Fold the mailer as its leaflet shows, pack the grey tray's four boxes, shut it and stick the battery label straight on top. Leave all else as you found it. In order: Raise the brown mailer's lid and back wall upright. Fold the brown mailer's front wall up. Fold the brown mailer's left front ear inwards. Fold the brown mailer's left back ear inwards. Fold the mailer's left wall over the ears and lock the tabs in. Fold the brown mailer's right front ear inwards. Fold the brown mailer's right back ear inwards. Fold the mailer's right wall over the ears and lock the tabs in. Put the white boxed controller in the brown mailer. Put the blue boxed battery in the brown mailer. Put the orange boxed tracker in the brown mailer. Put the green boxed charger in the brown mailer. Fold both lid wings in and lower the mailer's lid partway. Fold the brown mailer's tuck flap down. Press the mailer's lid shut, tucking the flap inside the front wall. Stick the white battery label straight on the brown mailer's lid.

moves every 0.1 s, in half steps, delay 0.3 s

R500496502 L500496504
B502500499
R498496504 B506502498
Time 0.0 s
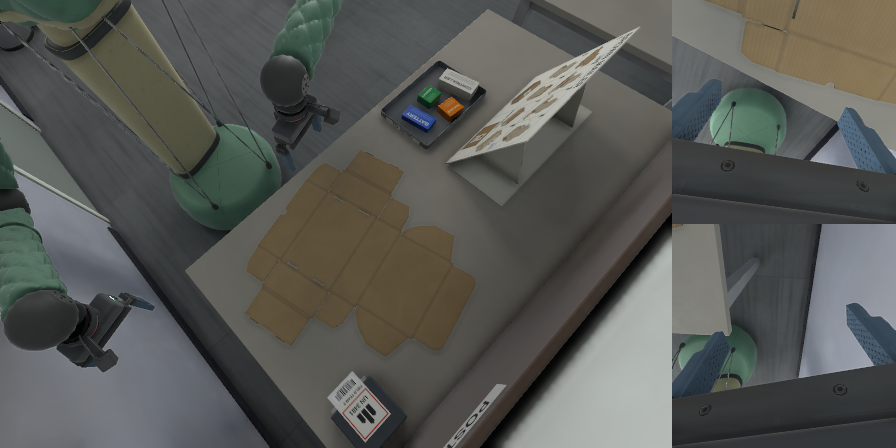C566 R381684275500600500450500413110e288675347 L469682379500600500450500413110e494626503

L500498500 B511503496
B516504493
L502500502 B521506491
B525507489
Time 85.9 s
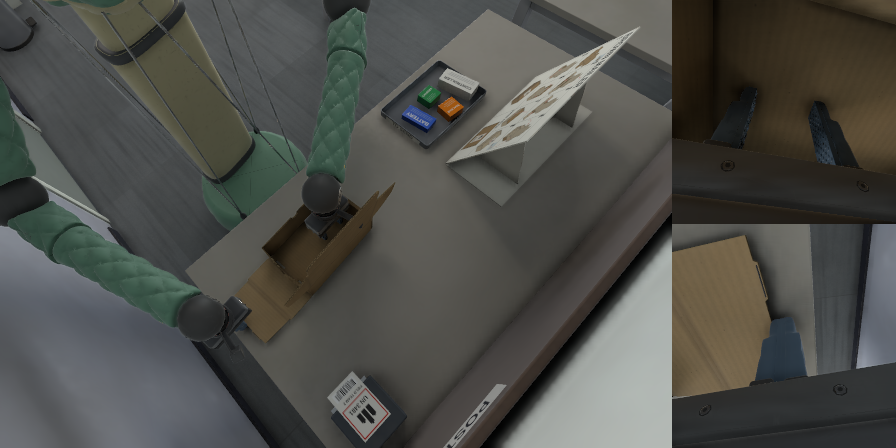C566 R424729283505600506434507425000e313661344 L480731346500600500433500425050e496655469

R514468516525500477500 L500518504
R518472520527500475500
R519478524527500475500
R521486526529500475500
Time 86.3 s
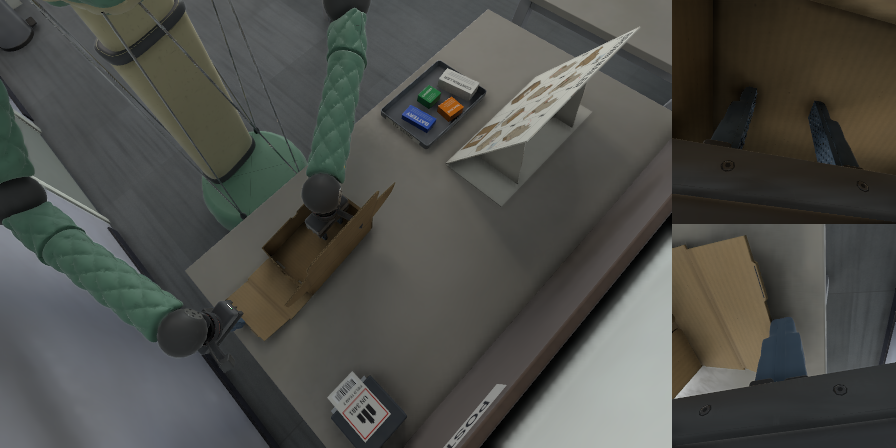C566 R425723284519596522436529428000e312661345 L480731346500600500433500425050e496655469

R523492527529500475500
R519498522529500475500
R518502520527500475500
R514506516524500479500
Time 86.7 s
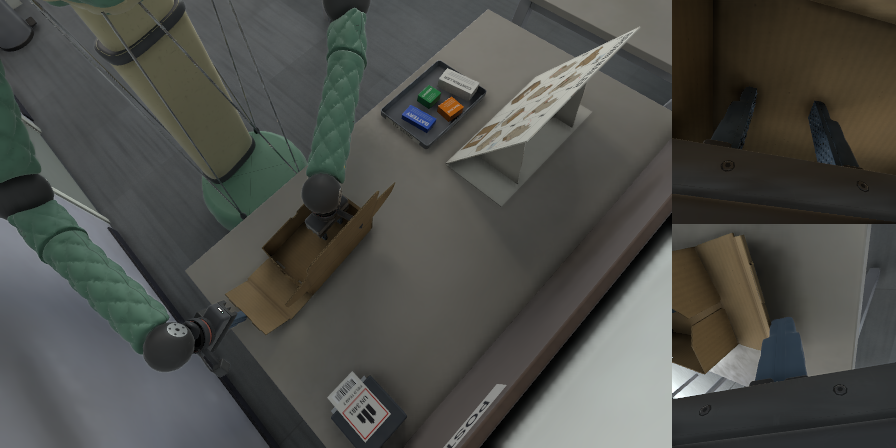C566 R429719288536585540444553437000e314664349 L480731346500600500433500425050e496655469

R514514516520500482500
R516526520510500490500
R517536524500500498500
R514534518490500508500
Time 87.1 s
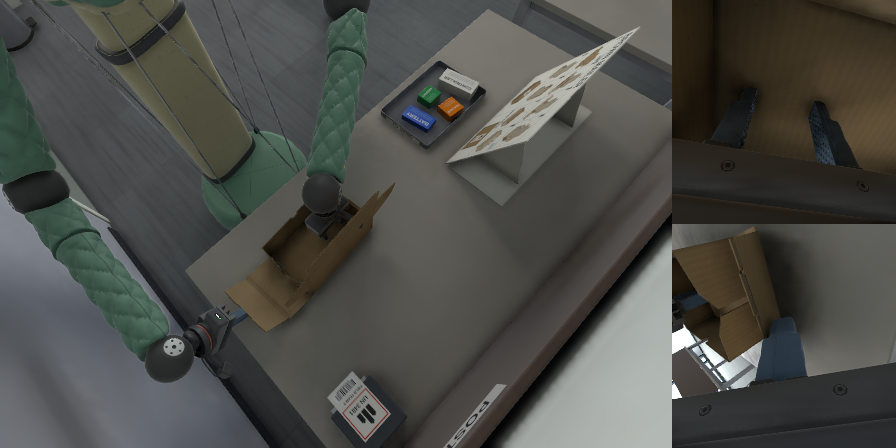C566 R432719291549567555455574450000e319668353 L480731346500600500433500425050e496655469

R510526512484500514500
R508508510488500510500
R506492512496500504515
R504480508504500498500
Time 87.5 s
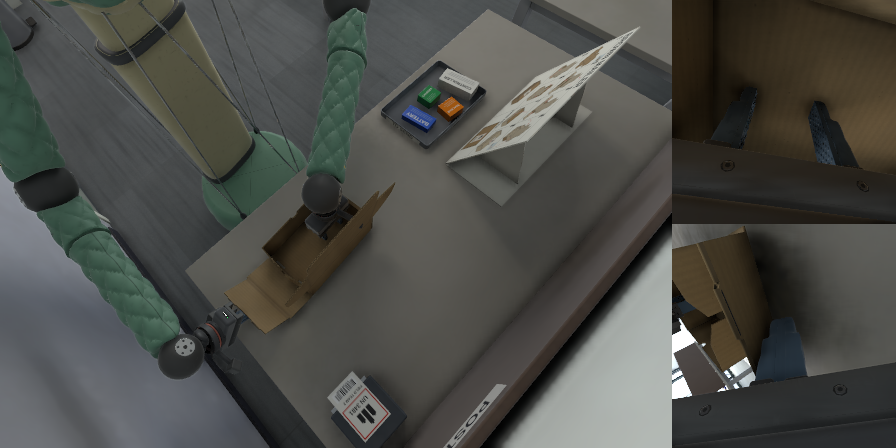C566 R435726295550566556457575451000e322670355 L480731346500600500433500425050e496655469

R504478504508500492535
R504478506510500490500
R508480510512500488523
R512478514512500488500
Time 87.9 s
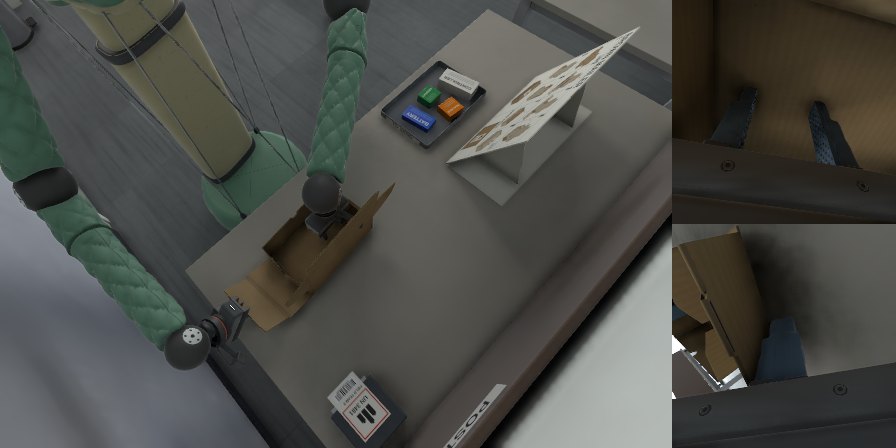C566 R436726297548569554454572448005e321669355 L480731346500600500433500425050e496655469

R516478520510500490500
R521482524506500494500
R523488529
R523490531
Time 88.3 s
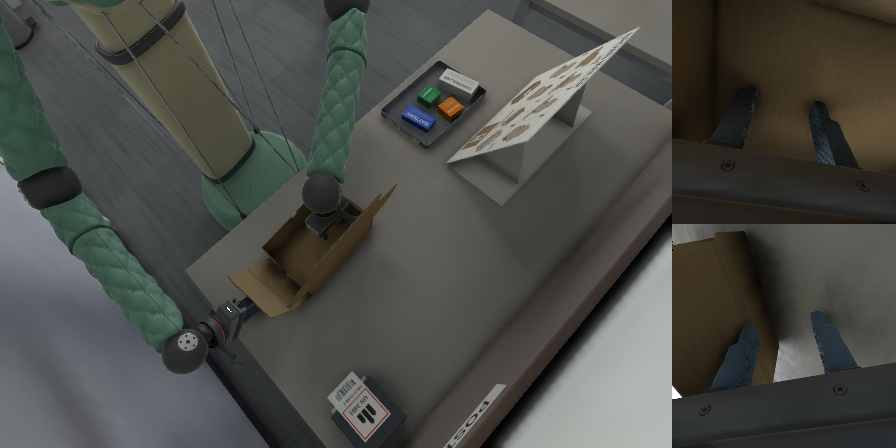C566 R438722298553560559460580455049e323671357 L480731346500600500433500425050e496655469

R523488529500500502503e518510512
R523476529e516508510
R523468529500500500504
R525464529496500502500
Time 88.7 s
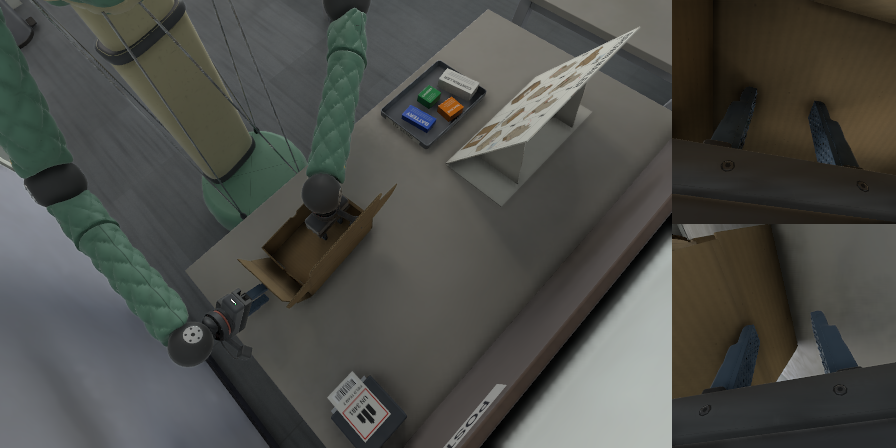C566 R442719303555557561462582457050e324672359 L480731346500600500433500425050e496655469

R529466535494500506505
R535474541490500510500
R537484545484500514512
R531492537478500517500
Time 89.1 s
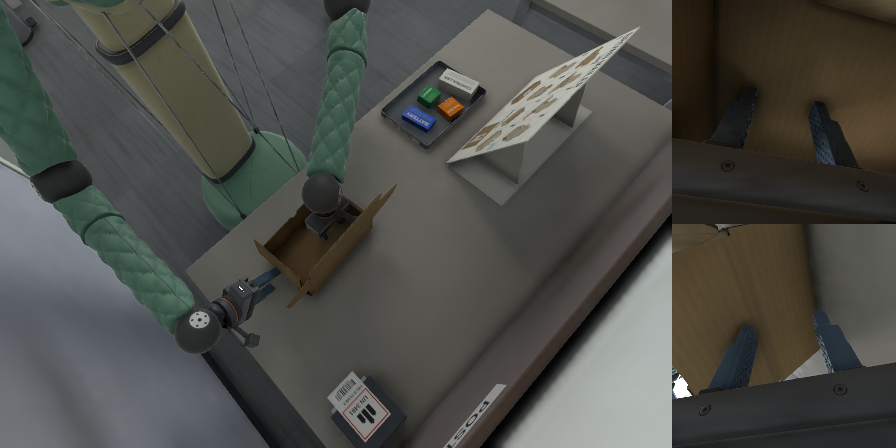C566 R448714309554559560461581456054e325673362 L480731346500600500433500425050e496655469

R519500524476500521500
R510506514476500521500
R504512506478500519500
R504516504478500515497
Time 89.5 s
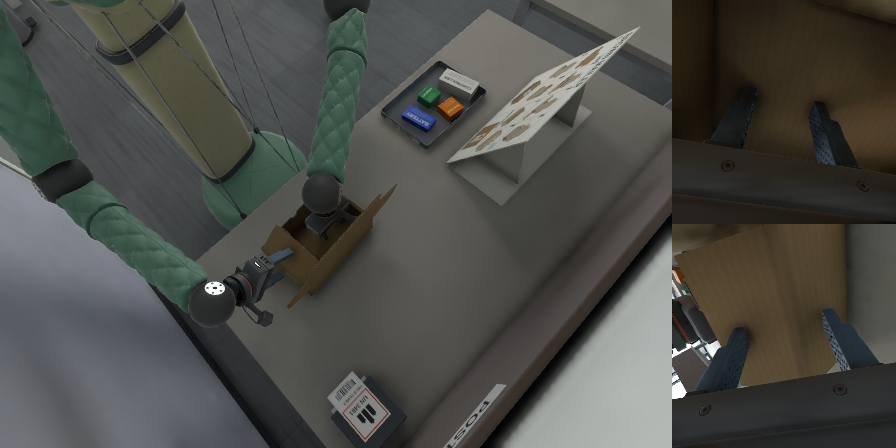C566 R455710317547571553453571447070e326674362 L480731346500600500433500425050e496655469

R502514504476502511491
R500512502476502509500
R500512502478500507500
R500512502480500506500
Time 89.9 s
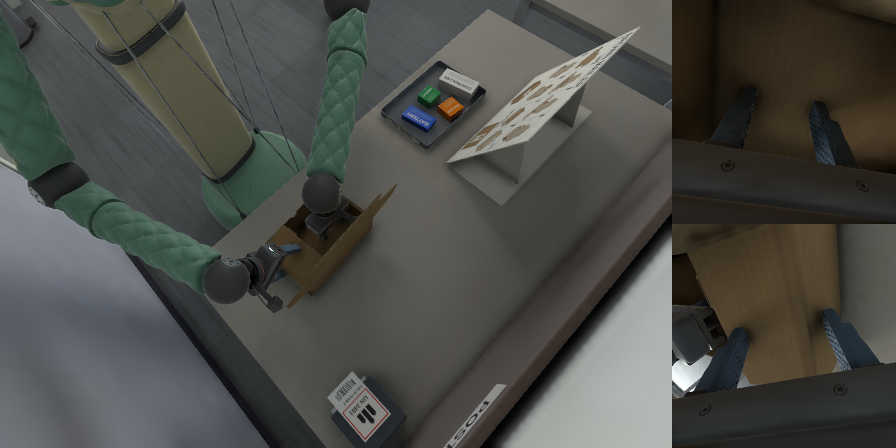C566 R456713319536585539444553436070e326672358 L480731346500600500433500425050e496655469

R498512502480502506491
R498512502480502504500
R500512504480502504500
R498514502480502504500e502506512
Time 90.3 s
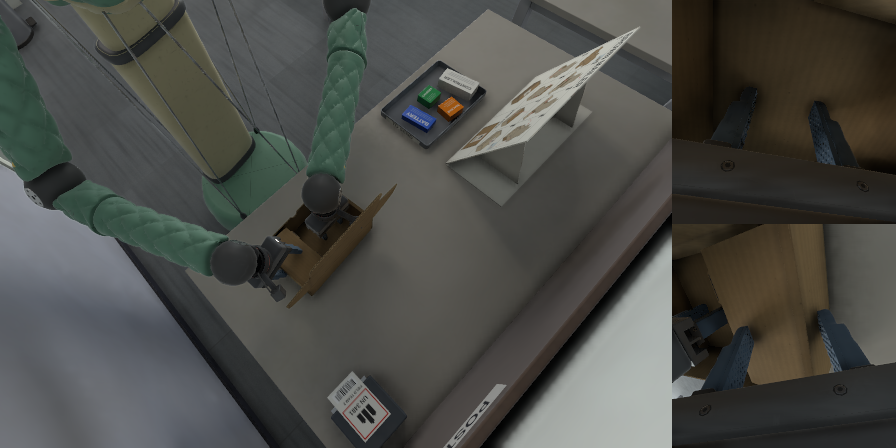C566 R456716319531592524441538429062e324672358 L480731346500600500433500425050e496655469

R498514500480502504486
R498512498480504504500
R500512502480504502500
R498514502480504502500
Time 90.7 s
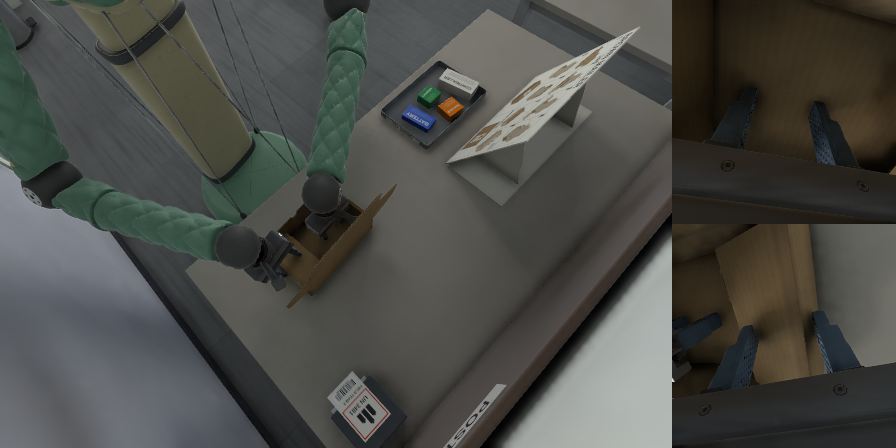C566 R456718318529595508439525425053e323672359 L480731346500600500433500425050e496655469

R496514500480504504500
R496512500482504502500
R498508500482502500500
R498508500480502500500
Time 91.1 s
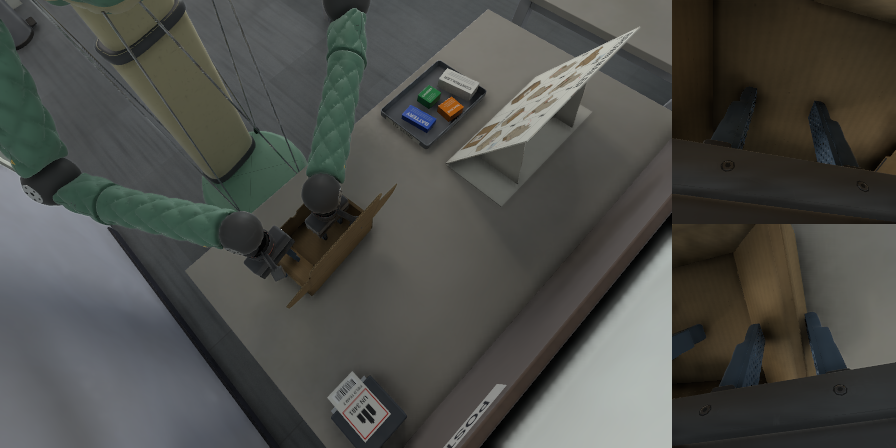C566 R455720317526596491436511424039e321672361 L480731346500600500433500425050e496655469

R496508498478504501503
R494512496474502501500
R492512494470498499490
R492506492480498498500
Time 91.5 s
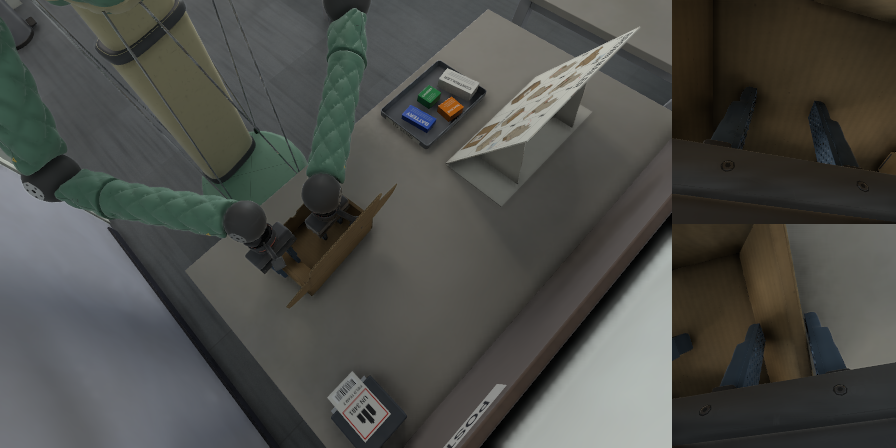C566 R455723317526594478434500425039e319673364 L480731346500600500433500425050e496655469

R492500494496500496476
R492496494506500494500
R494496494506500494490
R496496496506502496490
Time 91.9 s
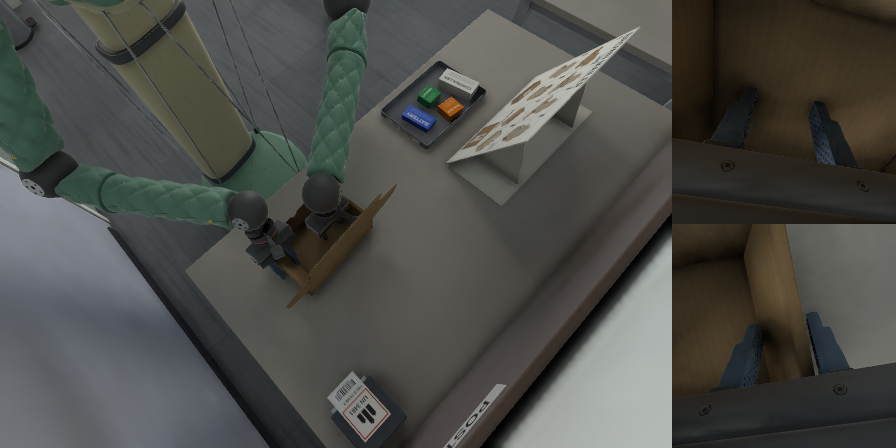C566 R453725316526588461434487426037e317673367 L480731346500600500433500425050e496655469

R496494496506502494490
R496492498506500494491
R498492500504500496500
R500492500502502496500
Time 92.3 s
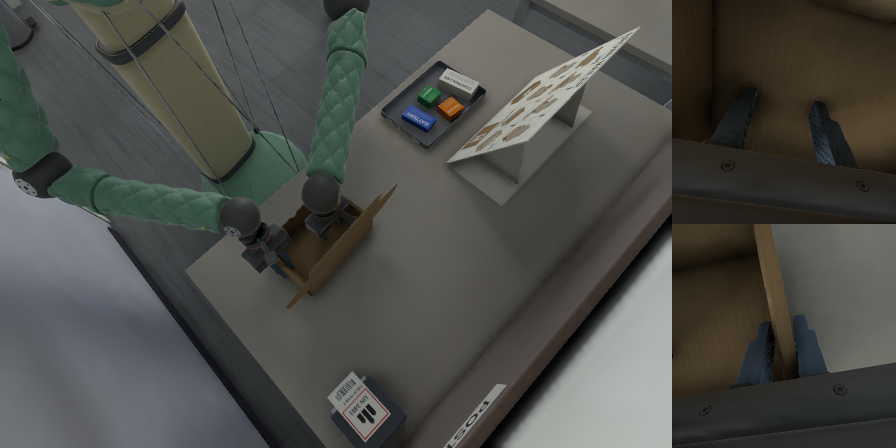C566 R453725315531589467434496425018e314673366 L480731345500600500433500426050e496655469

hold
R500492500500500500497
hold
hold
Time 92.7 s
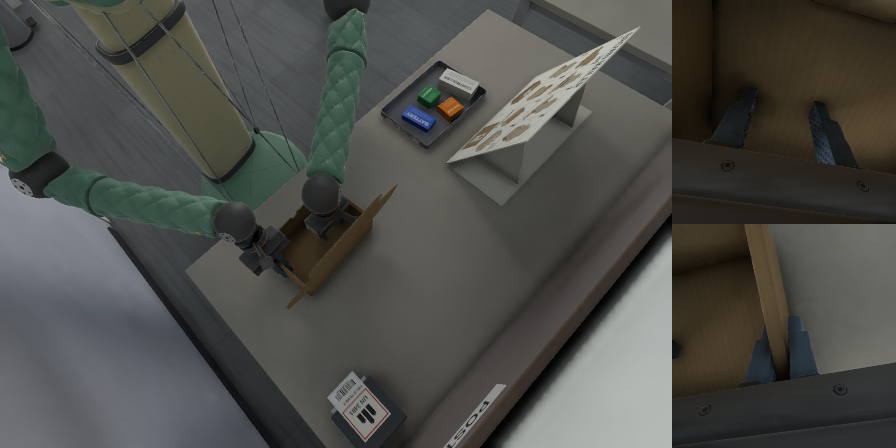C566 R452724314535589471433502425010e312672366 L480731345500600500433500426050e496655469

R500502500498500502500 L500510506
R500512500 L500502506
R498522502 L500494504
R498530502 L500488504
R500530502500500502503 L500488502
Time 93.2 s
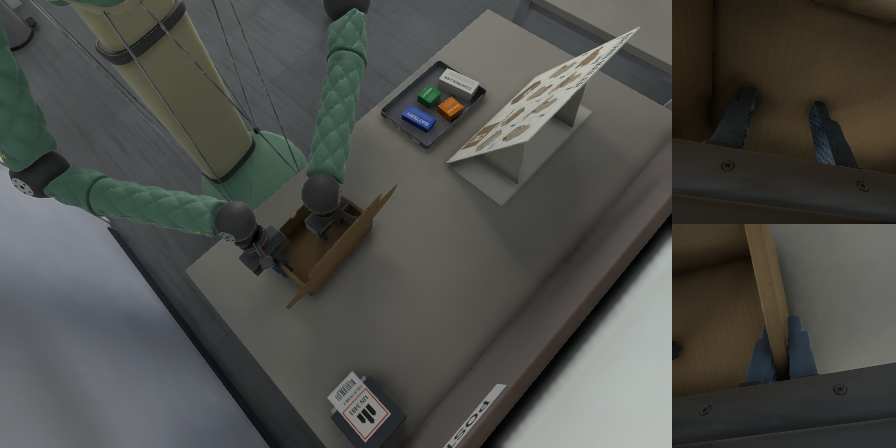C566 R452724314535589470433501425010e312672367 L480731345500600500433500426050e496655469

R500530502500500502497
R500530502 L500496502
R500528500500500498496
R502530500
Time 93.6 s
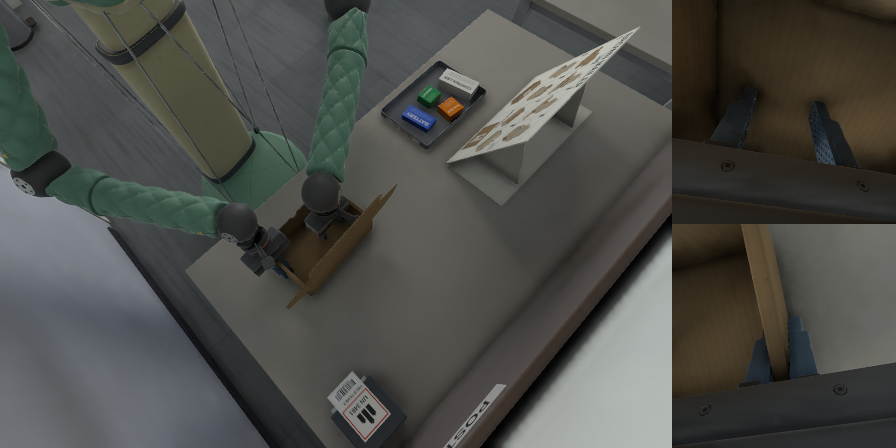C566 R452727314534589470433500425010e313672367 L480730346500600500433500426050e496655469

hold
R500498500500500500500
hold
hold
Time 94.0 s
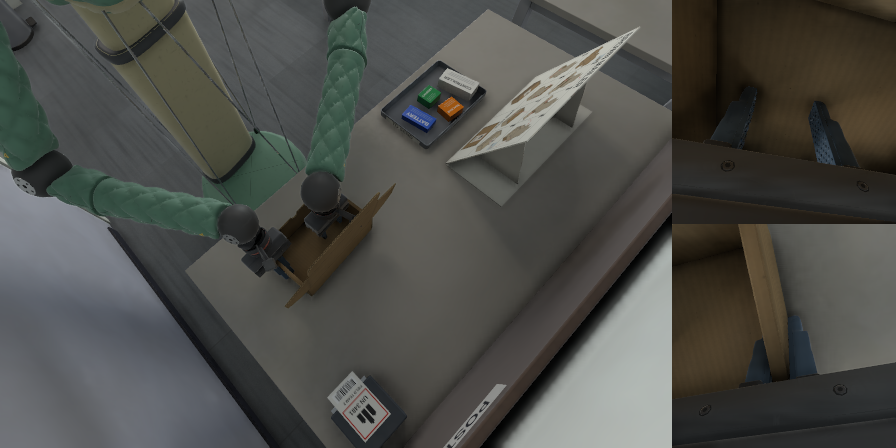C566 R452728315533590471433500425010e313672367 L480729346500600500433500426050e496655469

hold
hold
R500516506494500494500 L498496506
R500532504492500492500
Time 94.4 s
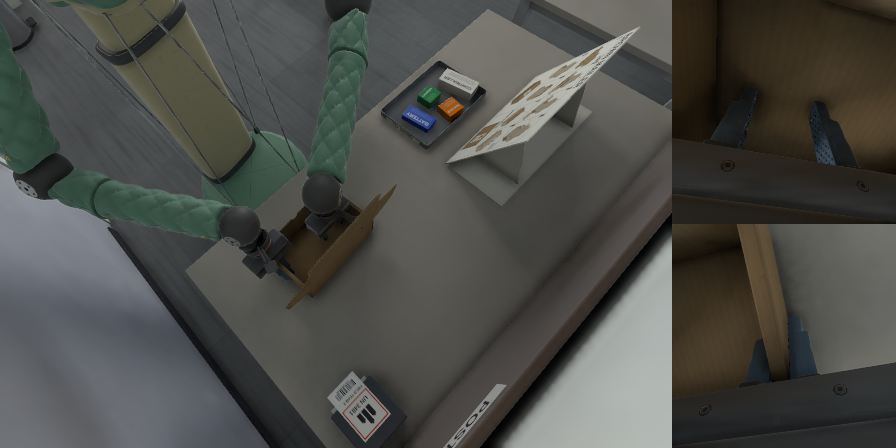C566 R452728314532591472433500425010e314673366 L480730345500600500433500426050e497655469

R498536506 L498498502
hold
hold
hold
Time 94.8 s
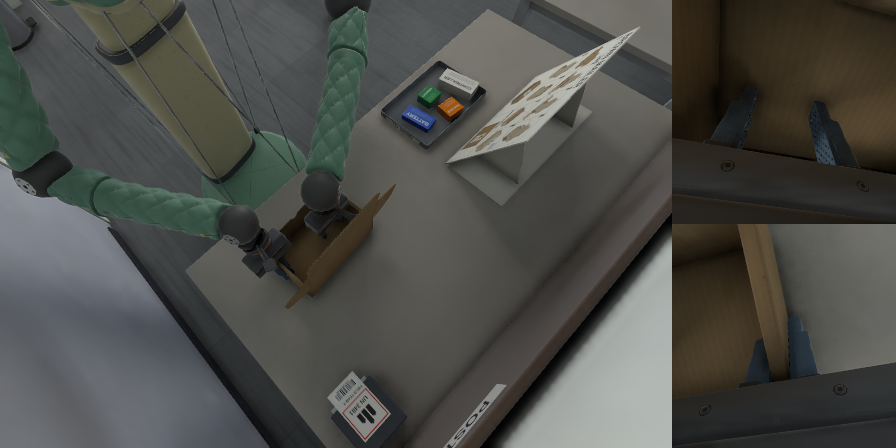C566 R452728314534589470433500425010e313672367 L480729346500600500433500426050e497655470

hold
hold
R502510502492500492520 L500478502
R502488500492498492500 L500456502
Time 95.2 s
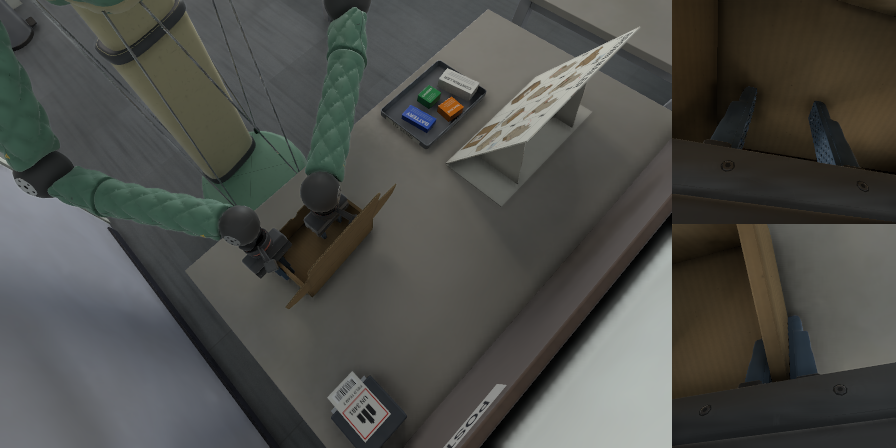C566 R452729314532590472434500425010e314673366 L480729346500600500433500426050e496655469

R504478498 L500430504
R502472500 L500412508498500498488
R500462504500500500500 L512414518494500494500e532478517
R498450506508500508500 L527428531488500488500e539478535
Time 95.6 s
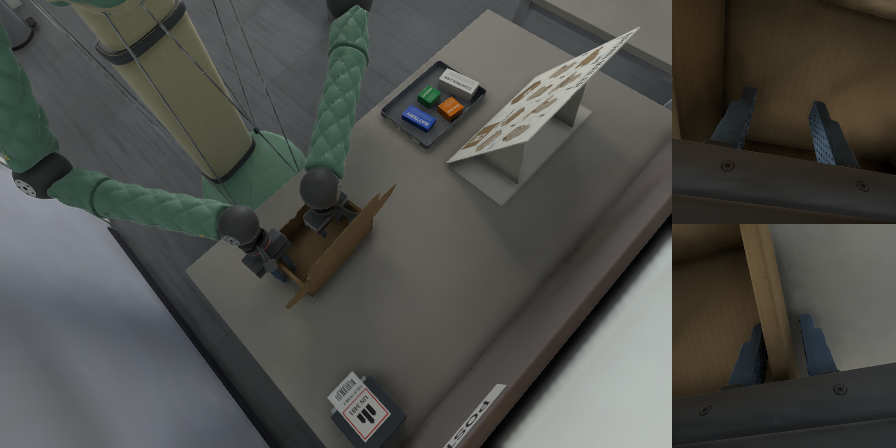C566 R452728314533590471434500425030e314673366 L480723346500600500433500426050e498655470

R500430504514500516500 L543458545482500482500
R498416500519500522510 L553488553479498478500
R484418486518500520500 L541518541479498478500
R469432473514500516500 L523538525481500478500
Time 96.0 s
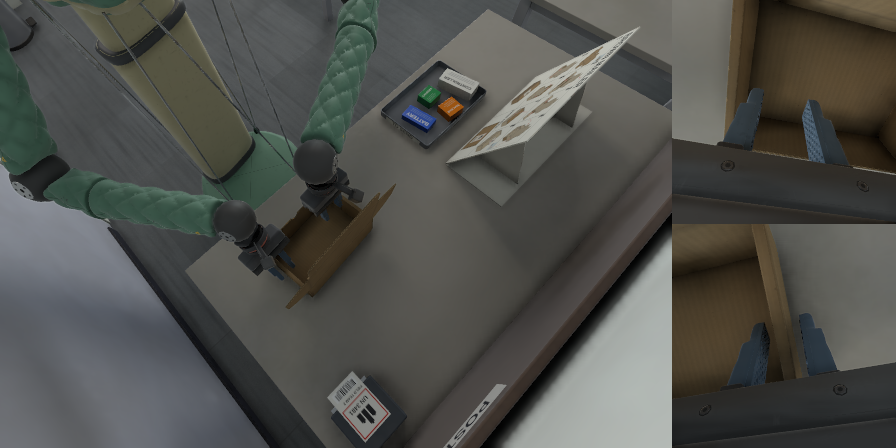C566 R452719314530592474434500425030e314671364 L484707350507600493433500426038e505651475

R461454469 L508552512483500478500
R465476469 L502558504482500480500e484518520
R480490486 L498550502484500484500e486514512
L500540504488500488471
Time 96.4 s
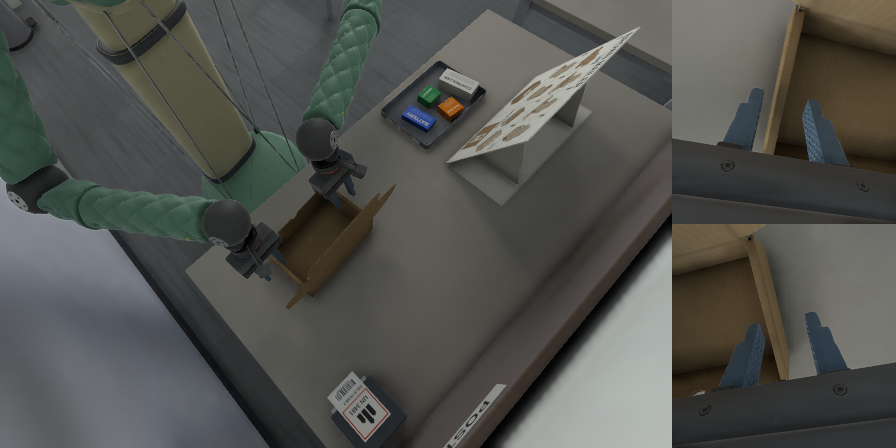C566 R448703310518597484434500425040e318668354 L492712357524595479434500425038e508652490

R502498504500500502500 L500524504
L502512502498500498500
hold
L498500502
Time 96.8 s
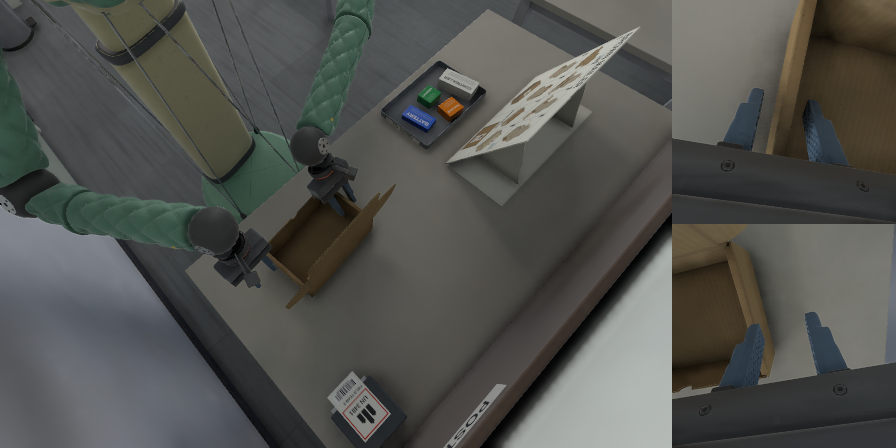C566 R444701307517597485434500425040e315666352 L492722358534589470434500425038e505656495

L498500502500500500497
hold
L498508502
L500518502
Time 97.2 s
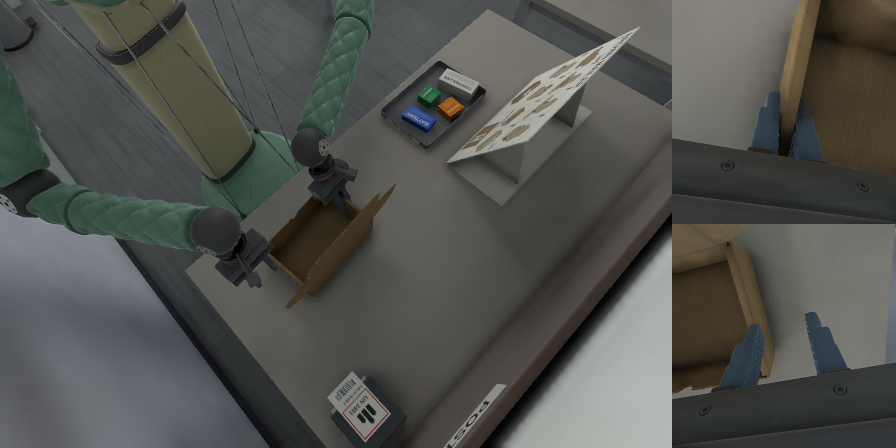C566 R445702307517597485434500425040e316666351 L492723357534589470434500425010e504656495

L500528504
L500536504
L500538502500500500503
L502538502500500500497
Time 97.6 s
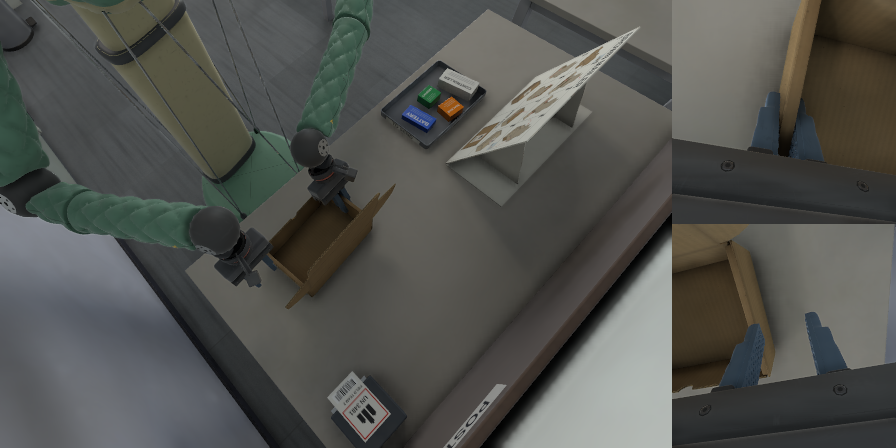C566 R444701307517597485434500425040e316666351 L492724357534589470434500425010e504656495

L502534504
L504530504498500498496
L506532502
L506536502
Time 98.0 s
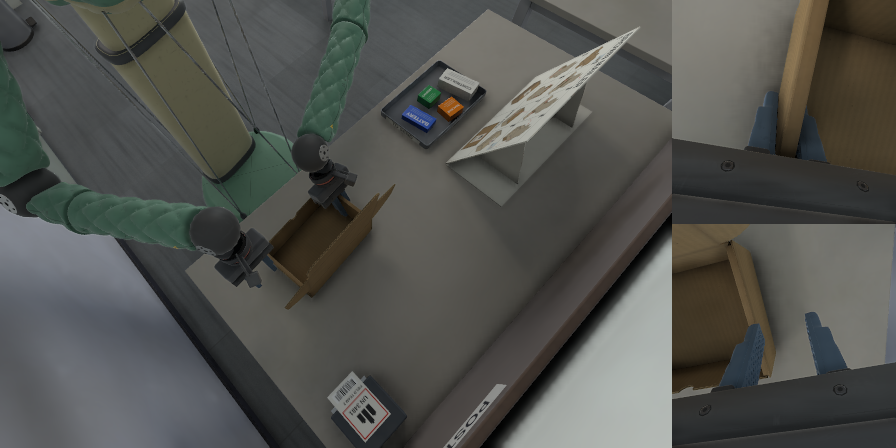C566 R445702307517597485434500425040e316666351 L491728357533590470434500425013e502658494

Le494504496
L506534502
hold
hold
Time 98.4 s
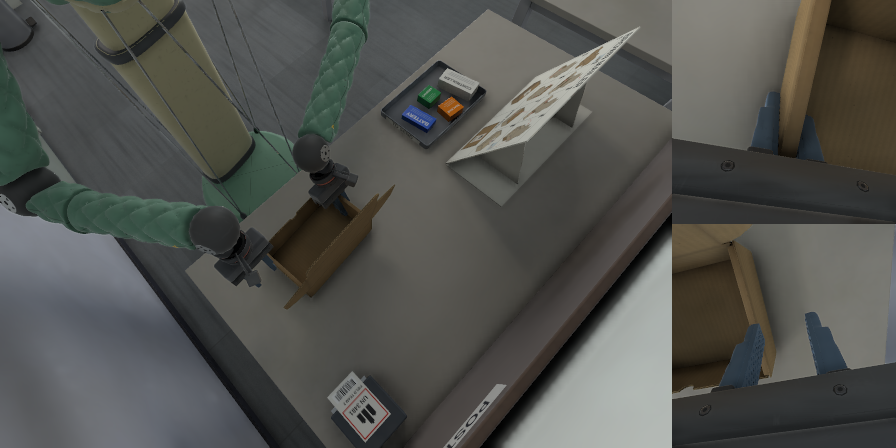C566 R444701307517597485434500425040e316666351 L491729357532590471434500425010e502658494

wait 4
R500496500
hold
hold
R500498502
hold
hold
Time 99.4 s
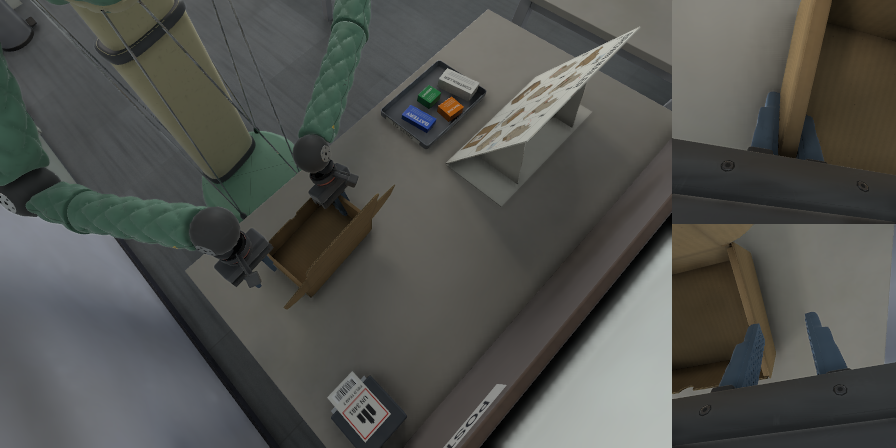C566 R444702307517597485434500425040e316666351 L491729358532591472434500425010e503657493

L508522502
L508512502
L506500502
L508492504
R500486504498494500500 L514492518494494494500
R502478502498486502500 L519494536496488496500
R506468500496476502500 L519496546496486496500e505500532
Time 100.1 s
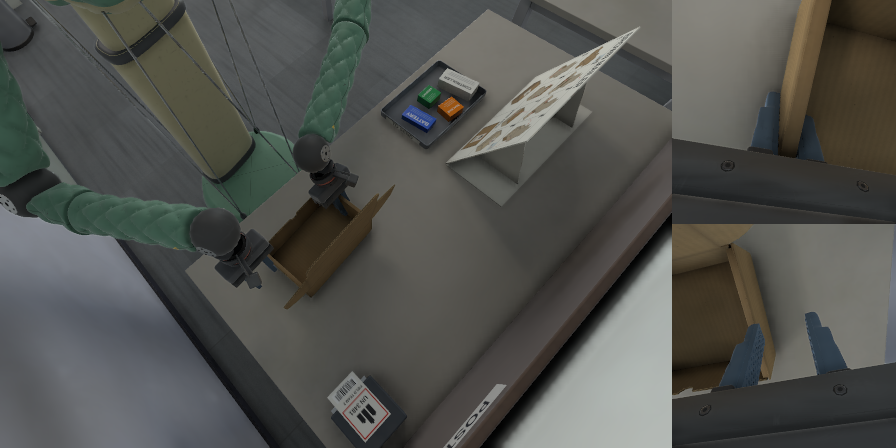C566 R445702306517597485434500425040e316666351 L491729358532590472434500425010e503657494

R510464500494470504500 L519496544496488496522
R512462498492466506500 L511498528500492498500
R514460496492464504500
R512460494494464504500
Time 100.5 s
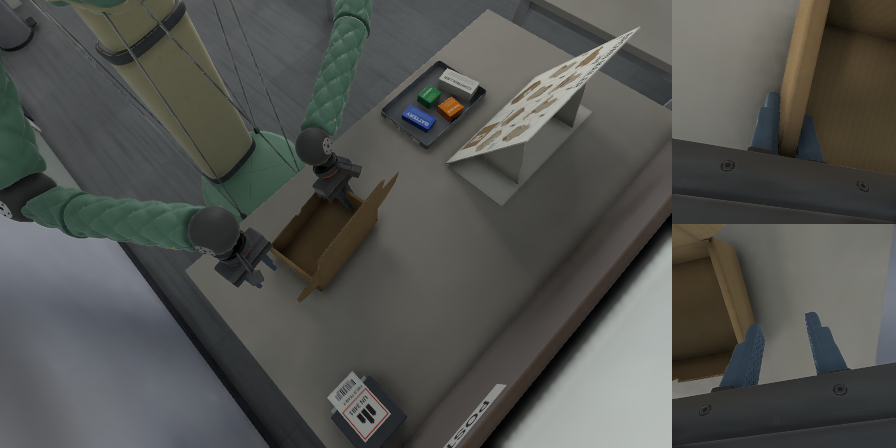C566 R446698306518597485442498418040e316664347 L495728364536589472439500421010e503658500

R514458496494464506500 L500496502
R514458498494464506500 L500486502502500504500
R514460498494464504500 L500470502506500510500
R516462498492464504500 L500448504512500518500
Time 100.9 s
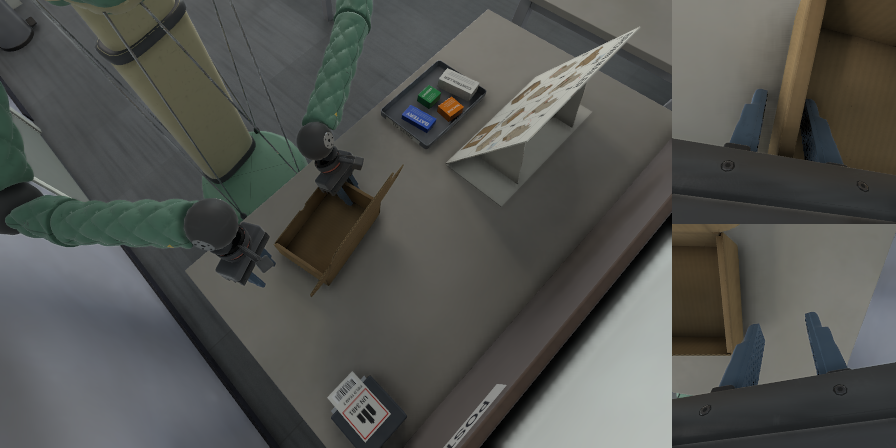C566 R448690305518597484466491406040e316657337 L496728367537589474442500419032e504658503

R518462496492464504500 L500434504515500522500e527476475
R520466494494464504500 L500426504517500526500e529472469
R520468492494464506500 L502424504519500528500
R522470495492464506500 L506436508519500526500
